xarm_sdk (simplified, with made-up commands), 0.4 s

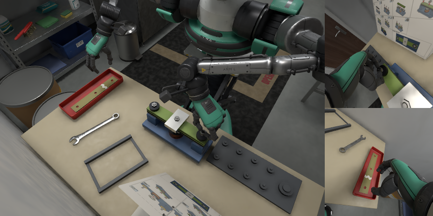R 402 -338 953, -1 1 -100, 98 -20 -1, 54, tips 15 12 125, 24 81 125, 7 81 125, -10 40 66, -22 39 60. L 439 177 962, -1 1 -100, -27 -96 0, 5, tips 18 -32 106, 19 -60 108, 6 -45 62, -10 -42 56, -22 -42 51. Base. Camera 772 282 1542, -46 -38 -80, -60 80 -3
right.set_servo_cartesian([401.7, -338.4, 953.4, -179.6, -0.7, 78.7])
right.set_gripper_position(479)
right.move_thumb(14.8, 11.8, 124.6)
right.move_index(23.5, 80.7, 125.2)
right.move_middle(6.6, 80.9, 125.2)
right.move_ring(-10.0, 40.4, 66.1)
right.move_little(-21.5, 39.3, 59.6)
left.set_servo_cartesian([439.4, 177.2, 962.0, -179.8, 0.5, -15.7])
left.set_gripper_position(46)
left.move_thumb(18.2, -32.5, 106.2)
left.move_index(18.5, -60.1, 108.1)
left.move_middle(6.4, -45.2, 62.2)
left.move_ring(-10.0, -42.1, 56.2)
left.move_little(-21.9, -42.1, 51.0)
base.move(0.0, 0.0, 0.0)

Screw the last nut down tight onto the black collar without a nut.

right.set_servo_cartesian([401.7, -338.5, 953.3, -179.5, -0.7, 78.7])
right.set_gripper_position(475)
right.move_thumb(14.9, 12.5, 124.6)
right.move_index(23.5, 80.9, 125.2)
right.move_middle(6.6, 81.0, 125.2)
right.move_ring(-10.1, 40.4, 65.4)
right.move_little(-21.4, 39.4, 59.2)
left.set_servo_cartesian([439.6, 177.1, 962.7, -179.8, 0.5, -15.7])
left.set_gripper_position(0)
left.move_thumb(19.0, -40.8, 101.9)
left.move_index(20.2, -49.8, 102.6)
left.move_middle(6.5, -44.4, 62.7)
left.move_ring(-10.5, -41.5, 56.9)
left.move_little(-21.2, -41.3, 51.6)
base.move(-0.1, 0.0, 0.0)
